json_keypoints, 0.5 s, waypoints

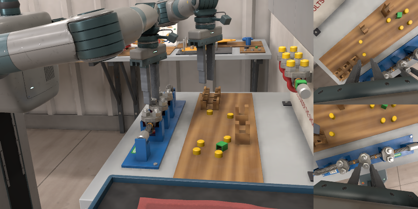R 498 27 97, 0 0 -100, -35 -94 0, 32. L 656 154 131, 1 0 -100, -45 -89 0, 35. Camera 818 -1006 447, -27 91 -33, 96 26 -6
{"right": {"points": [498.1, 27.2, 216.8, 506.9, 51.5, 96.7, 488.7, 2.5, 96.9]}, "left": {"points": [655.3, 154.1, 250.9, 643.6, 129.1, 130.9, 668.3, 178.4, 130.9]}}

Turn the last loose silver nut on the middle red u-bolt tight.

{"right": {"points": [499.1, 21.8, 216.1, 479.2, 38.7, 96.1, 518.5, 4.3, 96.1]}, "left": {"points": [655.3, 153.9, 250.9, 643.7, 129.0, 130.9, 668.4, 178.3, 131.0]}}
